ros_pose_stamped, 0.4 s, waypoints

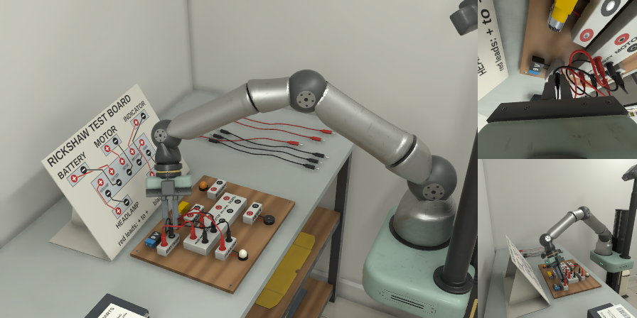R 593 323 66, -26 45 -86, -86 -50 0, 10. Camera -100 1265 1048, 39 -73 -56, -89 -46 -2
pose: {position: {x: 0.5934, y: 0.3231, z: 0.0658}, orientation: {x: -0.836, y: 0.479, z: 0.231, w: 0.135}}
gripper: {position: 0.0101}

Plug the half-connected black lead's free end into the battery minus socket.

pose: {position: {x: 0.5934, y: 0.3231, z: 0.0497}, orientation: {x: -0.837, y: 0.480, z: 0.229, w: 0.132}}
gripper: {position: 0.0003}
